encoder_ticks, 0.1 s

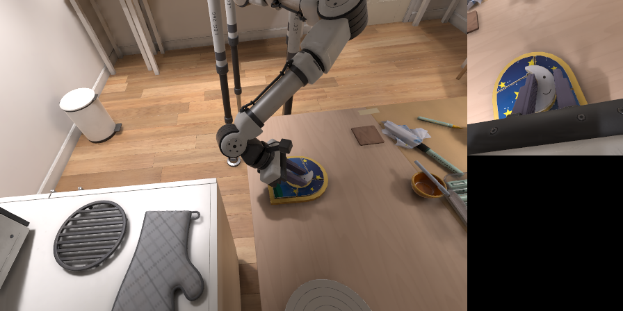R joints -46 95 119 98 -63 -104 31, 728 191 52, -5 77 -63, 100 7 1, 25. Torso joints 625. Base. Camera 1095 124 603, -60 -18 -78, -17 98 -9
1523,3129,3402,3167,1330,868,2398,25,625,0,0,2048

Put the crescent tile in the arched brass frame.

1526,3122,3404,3168,1331,866,2390,15,625,0,0,2048
